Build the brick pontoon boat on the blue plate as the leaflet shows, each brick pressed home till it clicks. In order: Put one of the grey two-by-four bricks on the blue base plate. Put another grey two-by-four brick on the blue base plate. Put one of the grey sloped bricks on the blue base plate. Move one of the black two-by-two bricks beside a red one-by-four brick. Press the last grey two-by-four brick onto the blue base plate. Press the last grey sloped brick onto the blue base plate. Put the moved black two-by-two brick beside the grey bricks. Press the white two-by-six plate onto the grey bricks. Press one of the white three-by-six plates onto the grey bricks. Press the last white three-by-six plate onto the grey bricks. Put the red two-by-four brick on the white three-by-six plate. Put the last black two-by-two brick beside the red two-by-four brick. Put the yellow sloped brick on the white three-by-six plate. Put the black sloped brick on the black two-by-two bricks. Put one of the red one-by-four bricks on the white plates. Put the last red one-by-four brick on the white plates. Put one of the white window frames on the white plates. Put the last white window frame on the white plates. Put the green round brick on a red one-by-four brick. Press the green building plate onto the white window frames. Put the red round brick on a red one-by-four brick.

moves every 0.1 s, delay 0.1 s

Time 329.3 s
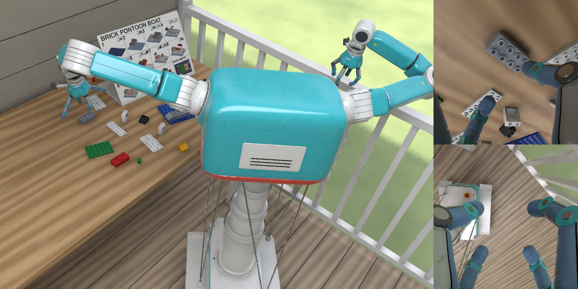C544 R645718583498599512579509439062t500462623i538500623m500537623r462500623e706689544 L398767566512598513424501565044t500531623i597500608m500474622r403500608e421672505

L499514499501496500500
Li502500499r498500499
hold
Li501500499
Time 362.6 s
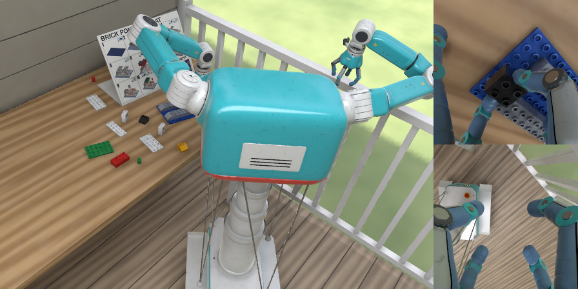C544 R645718583498599512579509439062t500462623i538500623m500537623r462500623e706689544 L511774608500600501551500414025t500519622i576500622m500481623r424500621e455685576

L500508500
L500508499
L499506499
L500504499
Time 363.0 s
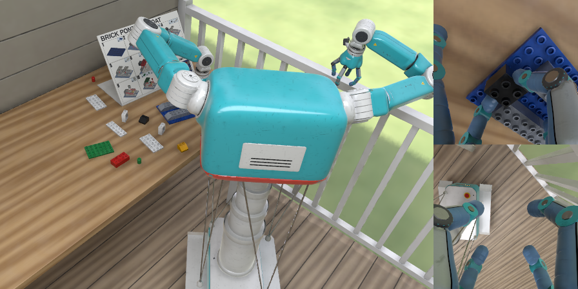C544 R645718583498599512579509439062t500462623i538500623m500537623r462500623e706689544 L510778608500600500551500414025t500519622i576500622m500481623r424500621e456688576

hold
L500500499
hold
hold
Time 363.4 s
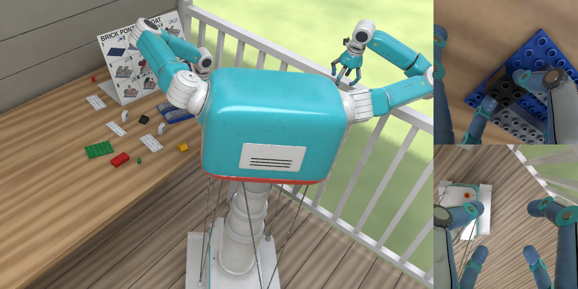C544 R645718583498599512579509439062t500462623i538500623m500537623r462500623e706689544 L510779608500600501551500414025t500519622i576500622m500480623r424500621e456688576

L500503499
L500506499
L500509499
L499511499
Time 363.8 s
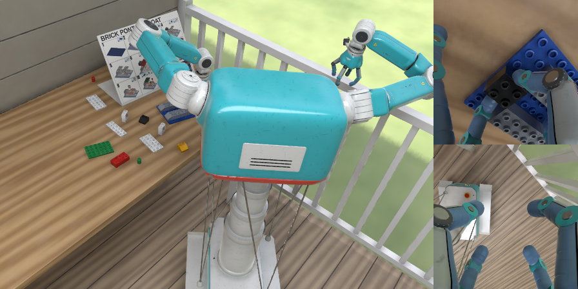C544 R645718582498599512579509439062t500462623i538500623m500537623r462500623e706689544 L511780608500600501551501414025t500518622i576500622m500480623r424500621e456688576

hold
hold
hold
L500503499t500486493m500522489
L500499499t500499500m500501500e502496501
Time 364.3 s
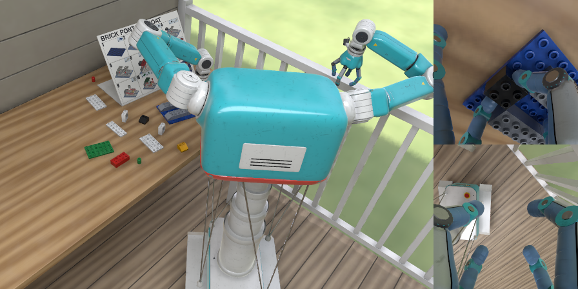C544 R645718582498599512579509439062t500462623i538500623m500537623r462500623e706689544 L510780608500600501551501414025t500518622i576500622m500480623r424500621e456689576

L500499499t500501500m500499500
L500499499t500502500m500498500
Lt500503500m500497500
Lt500503500i501500499m500497500r499500499
hold
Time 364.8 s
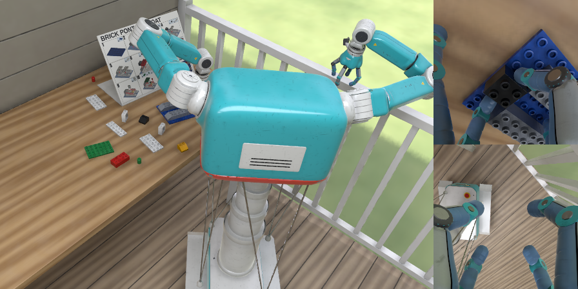C544 R645718583498599512579509439062t500462623i538500623m500537623r462500623e706689544 L510780608500600501551500414032t500522622i576500622m500477623r424500621e457688577

Lt500502500i508500496m500498500r492500496
L500497500t500502501i511500494r487500493
L500491500t500502501i515500491m500499500r485500491
L500484500i512500491r488500492
L500481499t500501500i509500493r491500494
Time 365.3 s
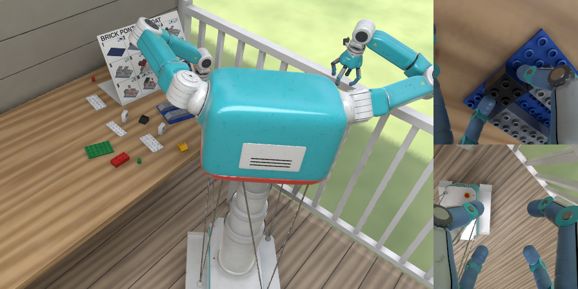C544 R645718583498599512579509439062t500462623i538500623m500537623r462500623e706689544 L510779608500600501551500414037t500525623i587500616m500474623r413500615e456687576

L500483499t500501500
L500489499r497500498
Li502500499
hold
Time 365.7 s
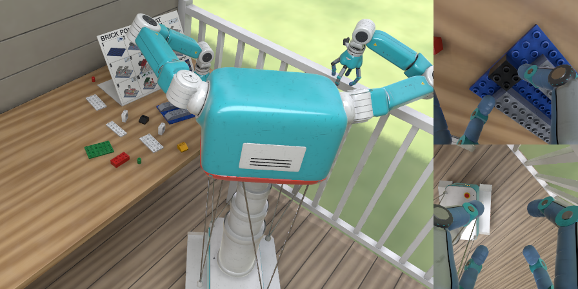C544 R645718583498599512579509439062t500462623i538500623m500537623r462500623e706689544 L510772608500600501551501414039t500526623i595500609m500474623r404500609e455684575

hold
hold
Li501500499
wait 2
Lt500503501m500497501
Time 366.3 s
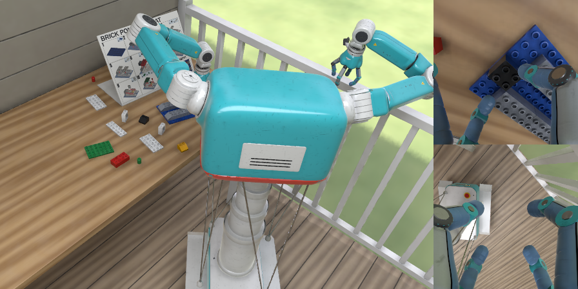C544 R645718583498599512579509439062t500462623i538500623m500537623r462500623e706689544 L510772608500600501551501414039t500526623i595500610m500474623r404500609e455684575

Lt500514504m500486504
Lt500528504m500470504
Lt500539500m500461500
Lt500530497m500466496
Lt500519495
